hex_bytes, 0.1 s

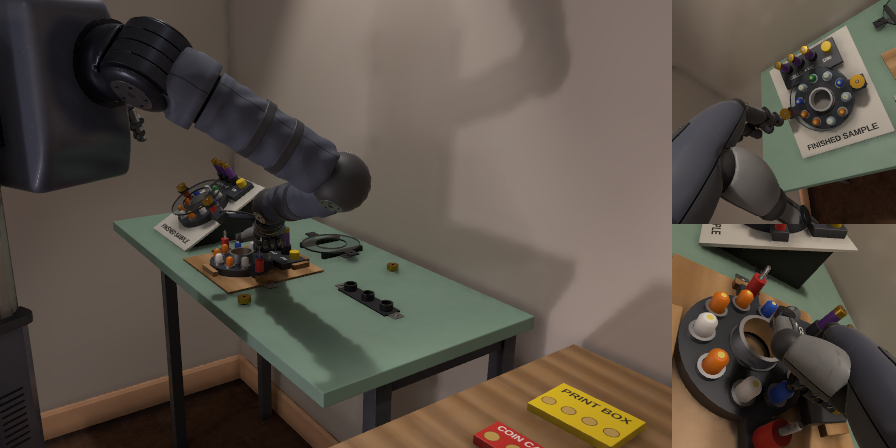R -165 506 1363, -3 98 19, -16 -19 97, 0, tips 55 91 68, 20 42 64, 5 40 63, -10 38 58, -24 37 54. L -519 251 1525, 1 100 1, -66 1 -75, 96, tips 15 12 123, 21 -106 124, 4 -106 125, -13 -107 122, -28 -104 102. Base. Camera 526, 0 29 96, 100 -1 0

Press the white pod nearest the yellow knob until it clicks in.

8007E683A800800800FFF80080080080080080080080080080080080080080080080583B7FB80F800800000800800800800800800800800800800800800800800800800800800
